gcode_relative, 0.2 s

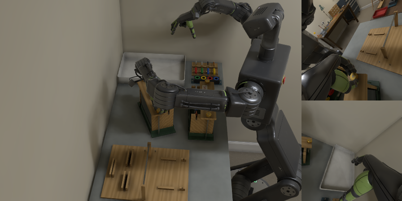R 470 -248 329, 0 0 -100, 100 1 0, 96, tips 15 -12 123, 23 106 124, 6 106 125, -10 40 68, -22 38 64. L 428 180 174, -1 -1 -100, 95 -31 0, 17, tips 17 -30 124, 24 -61 126, 6 -61 125, -10 -43 56, -22 -42 51. Base. Camera -61 1376 1390, 30 -68 -67, -92 -40 -1

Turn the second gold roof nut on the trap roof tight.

T1 G91 G1 X0.7 Y1.9 Z-0.1
T1 M100 (thumb) 0.1 4.4 0.5
T1 M100 (index) 0.5 -6.0 0.5
T1 M100 (middle) 0.5 -4.5 0.0
T2 G91 G1 X0.0 Y0.0 Z0.0 A0.0 B0.0 C0.0 S2.2
T2 M100 (thumb) 0.2 3.5 1.0
T2 M100 (index) 0.2 -1.2 0.2
T2 M100 (middle) -0.6 -1.6 0.2
